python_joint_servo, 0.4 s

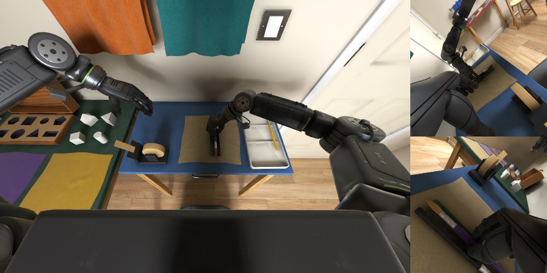R joints 64 38 -80 98 93 -57 -43, 459 -43 825, 0 0 -100, -8 100 0, 8, tips 13 29 105, 20 50 105, 6 49 106, -8 35 47, -18 35 43. L joints 82 72 -74 113 119 -75 -51, 420 230 1001, 0 0 -100, 0 100 0, 81, tips 13 10 103, 18 -89 104, 3 -90 105, -11 -90 102, -24 -88 86. Torso joints 681. Base. Head 0 58. Camera 122 1 1336, 53 0 -85, 0 -100 0
right.servo_j([1.113, 0.659, -1.398, 1.717, 1.622, -0.996, -0.750])
right.gripper.move(0.008)
right.move_thumb(0.013, 0.029, 0.105)
right.move_index(0.020, 0.050, 0.105)
right.move_middle(0.006, 0.049, 0.106)
right.move_ring(-0.008, 0.035, 0.047)
right.move_little(-0.018, 0.035, 0.043)
left.servo_j([1.436, 1.249, -1.287, 1.966, 2.083, -1.308, -0.887])
left.gripper.move(0.081)
left.move_thumb(0.013, 0.010, 0.103)
left.move_index(0.018, -0.089, 0.104)
left.move_middle(0.003, -0.090, 0.105)
left.move_ring(-0.011, -0.090, 0.102)
left.move_little(-0.024, -0.088, 0.086)
torso.move(0.681)
base.move(0.000, 0.000, 0.000)
head.move(0.002, 1.013)

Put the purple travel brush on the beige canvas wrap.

right.gripper.move(0.014)
right.move_thumb(0.013, 0.025, 0.105)
right.move_index(0.020, 0.054, 0.105)
right.move_middle(0.006, 0.053, 0.106)
right.move_ring(-0.008, 0.035, 0.048)
right.move_little(-0.018, 0.035, 0.042)
